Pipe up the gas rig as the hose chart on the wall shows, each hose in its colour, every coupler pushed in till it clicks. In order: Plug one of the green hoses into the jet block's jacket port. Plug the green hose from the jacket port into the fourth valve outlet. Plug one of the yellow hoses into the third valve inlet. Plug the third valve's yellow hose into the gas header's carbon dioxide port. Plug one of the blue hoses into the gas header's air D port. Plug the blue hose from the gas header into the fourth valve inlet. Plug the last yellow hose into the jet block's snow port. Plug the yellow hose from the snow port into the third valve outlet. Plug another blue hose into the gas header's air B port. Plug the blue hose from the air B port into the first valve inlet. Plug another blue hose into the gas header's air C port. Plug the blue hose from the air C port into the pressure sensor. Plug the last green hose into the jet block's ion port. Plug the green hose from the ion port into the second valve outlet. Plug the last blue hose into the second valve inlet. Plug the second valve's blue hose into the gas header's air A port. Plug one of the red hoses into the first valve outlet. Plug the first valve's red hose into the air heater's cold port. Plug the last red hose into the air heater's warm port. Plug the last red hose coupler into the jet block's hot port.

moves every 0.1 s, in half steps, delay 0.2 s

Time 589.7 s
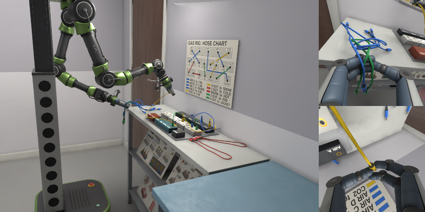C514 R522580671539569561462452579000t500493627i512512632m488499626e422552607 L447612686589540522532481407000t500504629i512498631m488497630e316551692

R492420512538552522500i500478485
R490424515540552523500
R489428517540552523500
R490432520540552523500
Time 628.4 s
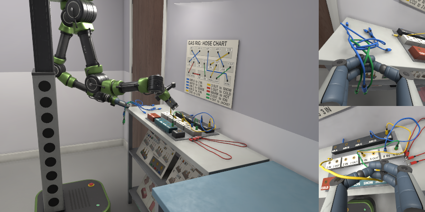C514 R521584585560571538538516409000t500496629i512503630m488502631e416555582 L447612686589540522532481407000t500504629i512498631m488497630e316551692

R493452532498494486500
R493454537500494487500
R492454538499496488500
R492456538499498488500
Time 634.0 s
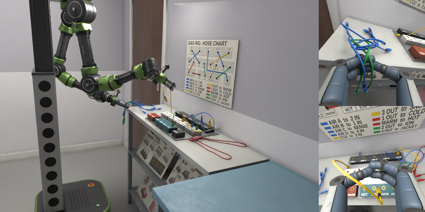C514 R519560607571559540544507411000t500496629i512503630m488502631e408556588 L447612686589540522532481407000t500504629i512498631m488497630e316551692

R490450571
R490450571501504498500
R492450572502504496500
R492450572502504496500
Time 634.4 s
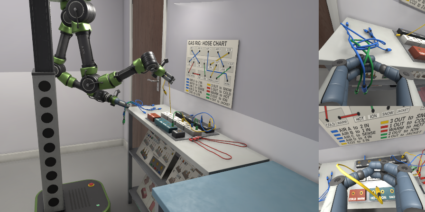C514 R518553617572558538542507409000t500496629i512503630m488502631e407557589 L447612686589540522532481407000t500504629i512498631m488497630e316551692

R492452572502504496500
R492452572501504498500
R492454572501504498500
R494454573503504499500
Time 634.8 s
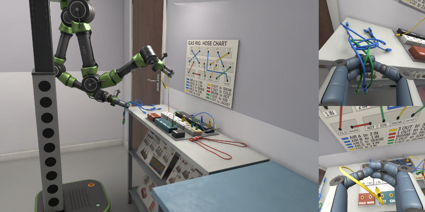C514 R517545631574557536539507408000t500496629i512503630m488502631e408556591 L447612686589540522532481407000t500504629i512498631m488497630e316551692

R494456573504504497500
R494456573502504496500
R493456575501504498500
R493456575501504498500
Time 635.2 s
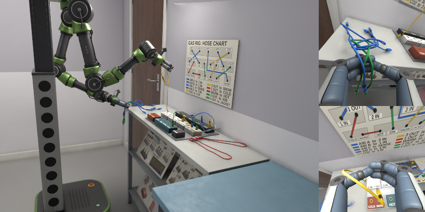C514 R517538641575556535537507407000t500496629i512503630m488502631e410556593 L447612686589540522532481407000t500504629i512498631m488497630e316551692

R495458576501504498500
R495460576501504498500
R497462577501504498500
R496464579501504498500
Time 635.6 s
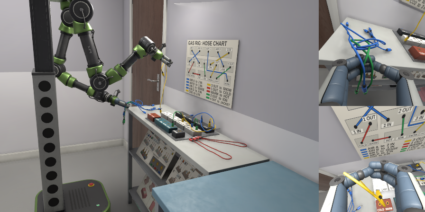C514 R516532654577556532535507406000t500496629i512503630m488502631e414555597 L447612686589540522532481407000t500504629i512498631m488497630e316551692

R498464580502504496500
R498464580
R498466578503504499500
R500466579501504498500
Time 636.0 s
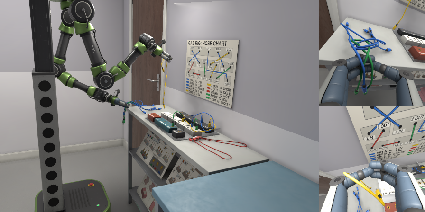C514 R516525668578554531532507406000t500496629i512503630m488502631e421553604 L447612686589540522532481407000t500504629i512498631m488497630e316551692

R500468579501506498500
R499468580
R499470580501506498500
R501472581
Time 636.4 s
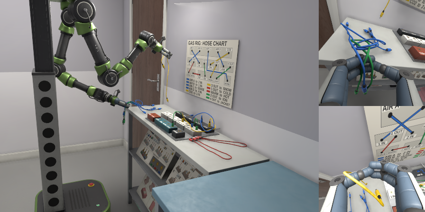C514 R517521680579554529530507405000t500496629i512503630m488502631e425550610 L447612686589540522532481407000t500504629i512498631m488497630e316551692

R501474581501506498500
R503476578503506499500
R502480566
R502484553500504500500
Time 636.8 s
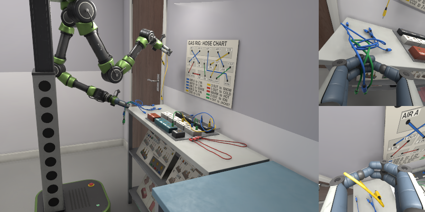C514 R517517693580553526527507404000t500496629i512503630m488502631e429547619 L447612686589540522532481407000t500504629i512498631m488497630e316551692

R500490531500502500500
hold
R498496504
hold
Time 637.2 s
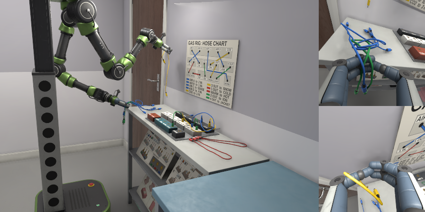C514 R518515702581553524525507403000t500496629i512503630m488502631e431543625 L447612686589540522532481407000t500504629i512498631m488497630e316551692

hold
hold
hold
hold
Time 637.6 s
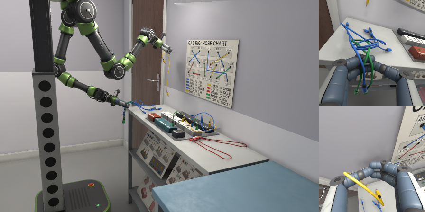C514 R518514702581553525525507403000t500496629i512503630m488502631e431543626 L447612686589540522532481407000t500504629i512498631m488497630e316551692

R497498496
R498498495
hold
hold
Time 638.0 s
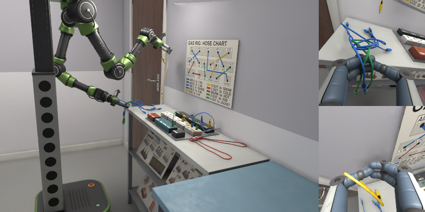C514 R518514702581553525525507403000t500496629i512503630m488502631e431543626 L447612686589540522532481407000t500504629i512498631m488497630e316551692

hold
hold
hold
hold
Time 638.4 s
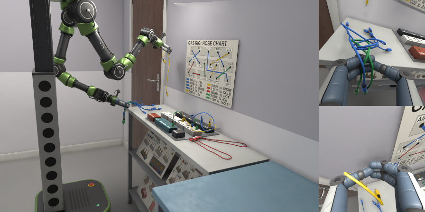C514 R518514702581553525525507403000t500496629i512503630m488502631e431543626 L447612686589540522532481407000t500504629i512498631m488497630e316551692

hold
hold
hold
hold
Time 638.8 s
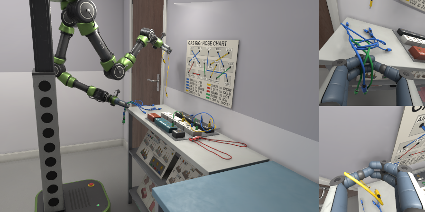C514 R518514702581553525525507403000t500496629i512503630m488502631e431543626 L447612686589540522532481407000t500504629i512498631m488497630e316551692

hold
hold
hold
hold
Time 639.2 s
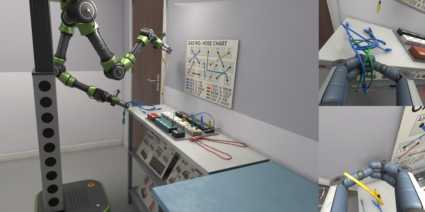C514 R518514702581553525525507403000t500496629i512503630m488502631e431543626 L447612686589540522532481407000t500504629i512498631m488497630e316551692

hold
hold
hold
hold
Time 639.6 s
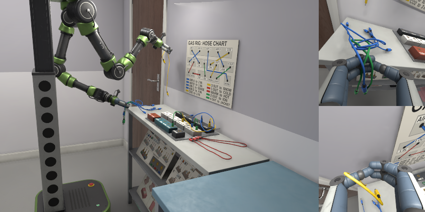C514 R518514702581553525525507403000t500496629i512503630m488502631e431543626 L447612686589540522532481407000t500504629i512498631m488497630e316551692

hold
hold
hold
hold
